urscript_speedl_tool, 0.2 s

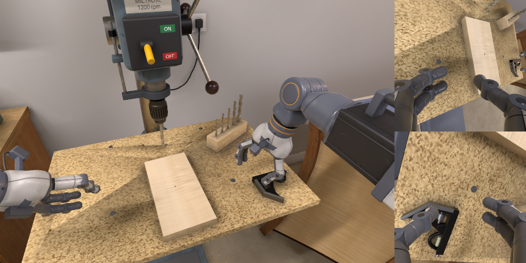R 143 430 439, -24 96 14, -65 -27 71, 61, tips 0 -40 146, 12 39 147, -12 39 146. L -240 365 305, 43 73 54, 83 -55 8, 35, tips 0 27 146, 12 -25 147, -12 -25 147. Camera 1401, -1 57 82, 100 2 0

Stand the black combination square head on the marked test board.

speedl(in_tool([-0.050, -0.083, -0.005, 0.37, -0.18, -1.75]), a=5) # right
rq_move(130) # right
set_thumb([0.000, 0.000, 0.000]) # right
set_index([0.000, 0.000, 0.000]) # right
set_middle([0.000, 0.000, 0.000]) # right
speedl(in_tool([-0.001, -0.006, -0.022, 0.00, 0.00, 0.00]), a=5) # left
rq_move(184) # left
set_thumb([0.000, 0.000, 0.000]) # left
set_index([0.000, 0.000, 0.000]) # left
set_middle([0.000, 0.000, 0.000]) # left
